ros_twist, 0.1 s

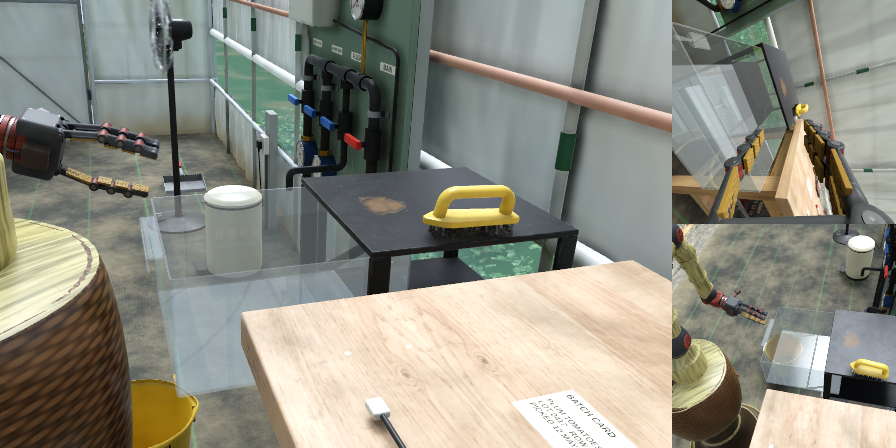R 419 78 982, 58 -76 -28, 0 -34 94, 64. Camera -317 -603 1282, 84 39 -37, 43 -90 4

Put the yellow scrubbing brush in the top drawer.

twist: {linear: {x: 0.108, y: -0.201, z: 0.044}, angular: {x: 0.55, y: -0.20, z: -0.40}}
gripper: {position: 0.064}
